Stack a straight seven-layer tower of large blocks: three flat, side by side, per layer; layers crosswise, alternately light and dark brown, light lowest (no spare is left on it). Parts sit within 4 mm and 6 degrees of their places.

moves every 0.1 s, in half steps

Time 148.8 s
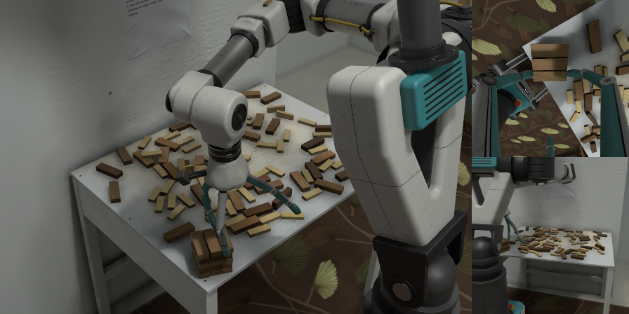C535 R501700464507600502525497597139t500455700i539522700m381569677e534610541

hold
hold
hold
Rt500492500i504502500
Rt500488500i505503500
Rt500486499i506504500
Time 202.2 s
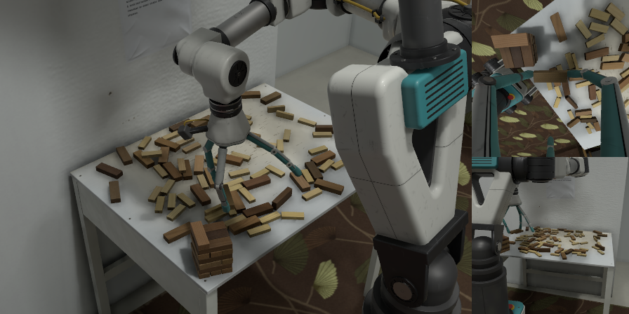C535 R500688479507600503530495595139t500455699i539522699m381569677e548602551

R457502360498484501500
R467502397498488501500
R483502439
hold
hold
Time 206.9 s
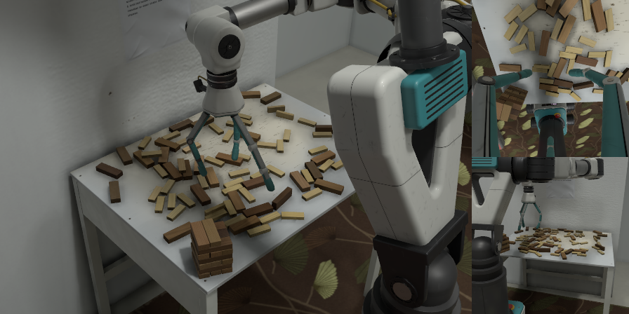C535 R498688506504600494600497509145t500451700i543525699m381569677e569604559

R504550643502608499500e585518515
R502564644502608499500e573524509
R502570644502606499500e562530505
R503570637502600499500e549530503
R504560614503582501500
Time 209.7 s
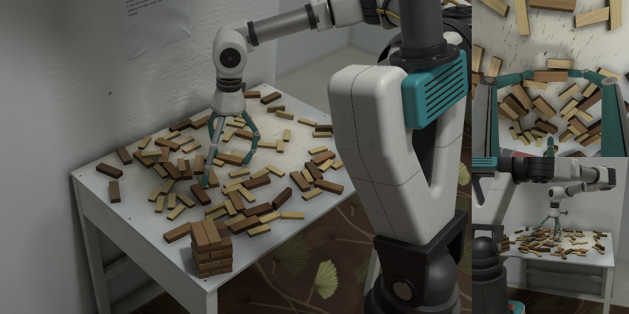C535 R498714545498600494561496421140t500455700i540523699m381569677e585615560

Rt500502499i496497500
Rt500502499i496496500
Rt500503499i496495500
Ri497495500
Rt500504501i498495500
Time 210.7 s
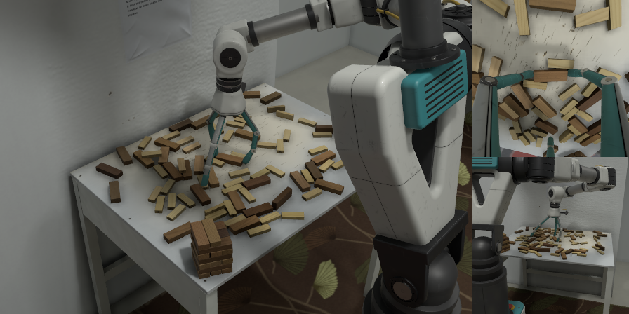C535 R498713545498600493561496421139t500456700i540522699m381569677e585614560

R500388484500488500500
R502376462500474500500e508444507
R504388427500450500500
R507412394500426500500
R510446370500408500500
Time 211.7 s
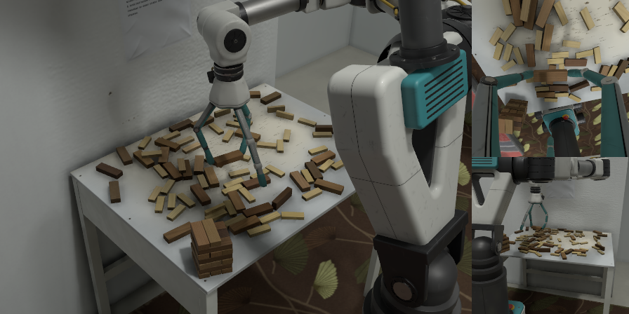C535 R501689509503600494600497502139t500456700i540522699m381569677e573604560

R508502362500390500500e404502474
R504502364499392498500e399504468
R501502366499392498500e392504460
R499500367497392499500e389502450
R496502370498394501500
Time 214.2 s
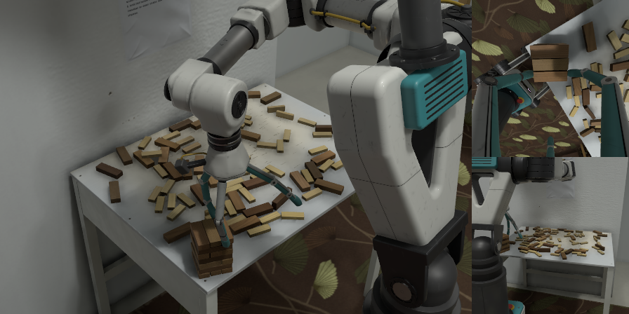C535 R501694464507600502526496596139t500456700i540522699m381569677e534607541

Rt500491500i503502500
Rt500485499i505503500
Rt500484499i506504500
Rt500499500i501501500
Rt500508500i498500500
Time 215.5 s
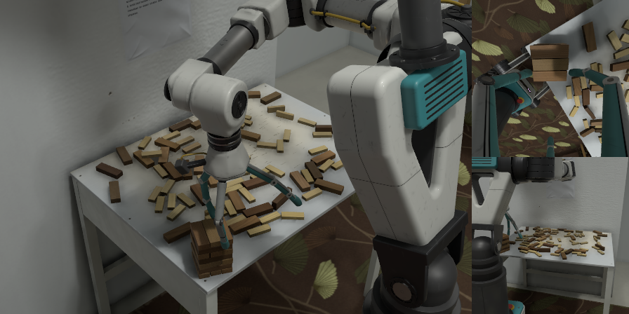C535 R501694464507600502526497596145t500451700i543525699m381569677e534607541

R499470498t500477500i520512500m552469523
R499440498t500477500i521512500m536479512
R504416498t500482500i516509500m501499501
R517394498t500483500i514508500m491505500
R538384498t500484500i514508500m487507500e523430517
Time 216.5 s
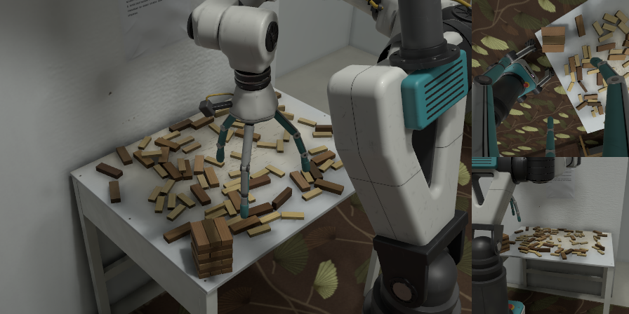C535 R513663464506600502526497596175t500404700i583548700m416548700e540589546

hold
hold
hold
hold
hold
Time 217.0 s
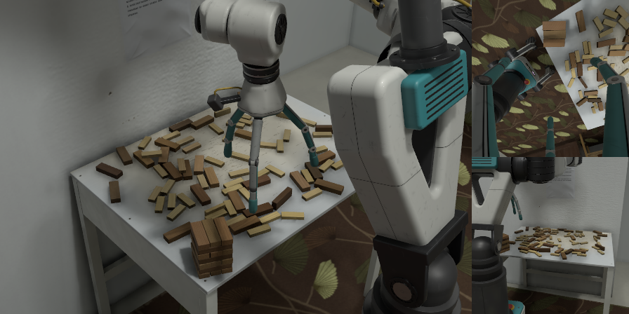C535 R516661465507600502526497596175t500404700i583548700m416548700e541588546

hold
hold
hold
hold
hold
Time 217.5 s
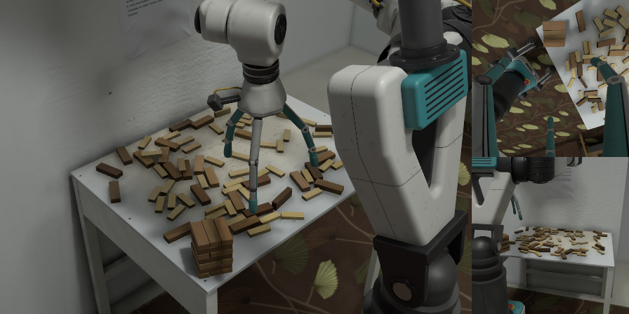C535 R516661465507600502526496596175t500404700i583548700m416548700e541588546

done
